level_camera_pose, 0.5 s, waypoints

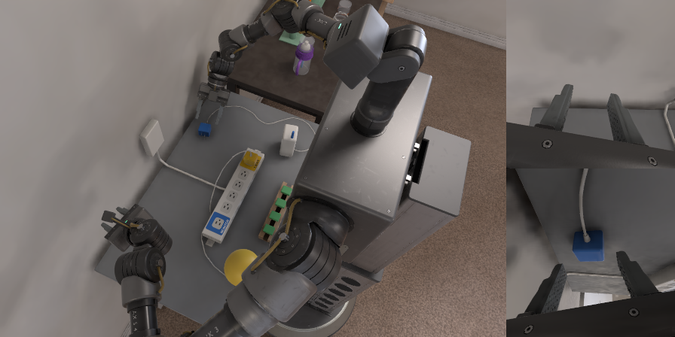R -127 1115 831, -26 76 -59, 97 20 -17, 65. L -341 950 363, -67 58 46, 57 0 82, 45. Base. Camera 1176, 3 87 48, 100 -4 0
R468779458474576441597520483065 L415738341433558546557500582045 B500500500

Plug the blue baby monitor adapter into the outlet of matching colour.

R466781454484575436598505481065
